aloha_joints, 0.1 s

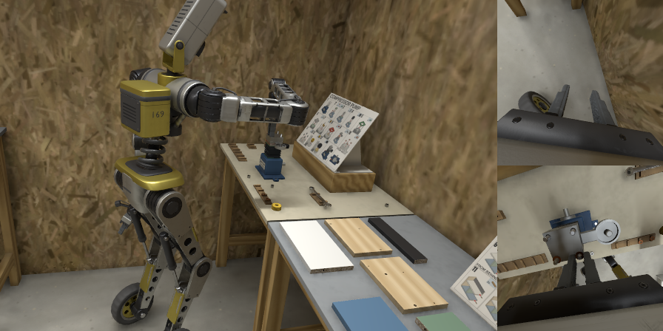R joints 87 30 -80 90 87 -99 -91, 478 -119 1000, 0 0 -100, -49 -87 0, 15. L joints 9 18 -121 30 44 -32 23, 20 360 420, -22 40 -89, 83 56 4, 40. Torso joints 425. Base. Camera -707 -1142 1448, 67 64 -36, 72 -69 11
[0.161, 0.318, -2.115, 0.525, 0.765, -0.565, 0.393, 0.36, 1.513, 0.525, -1.396, 1.579, 1.516, -1.720, -1.590, 0.14, 0.425, 0.000, 0.000, 0.000]

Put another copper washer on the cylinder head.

[0.161, 0.318, -2.115, 0.525, 0.765, -0.565, 0.393, 0.36, 1.507, 0.527, -1.398, 1.581, 1.510, -1.714, -1.589, 0.11, 0.425, 0.000, 0.000, 0.000]
